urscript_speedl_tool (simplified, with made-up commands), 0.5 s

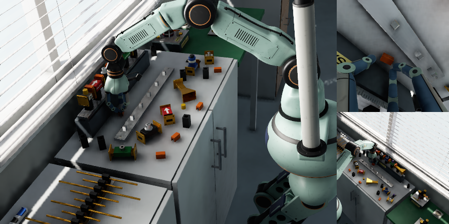R -273 960 1389, -7 100 0, -6 -1 -100, 30, tips 0 -51 147, 8 4 147, -8 4 147. Base. Camera 1002, -5 58 81, 100 9 0

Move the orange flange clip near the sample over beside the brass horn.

speedl(in_tool([0.005, 0.002, 0.033, 0.00, 0.00, -0.02]), a=5)
rq_move(237)
set_thumb([0.000, 0.010, -0.001])
set_index([-0.008, -0.004, 0.001])
set_middle([0.007, -0.004, 0.001])
set_base([0.000, 0.000, 0.000])
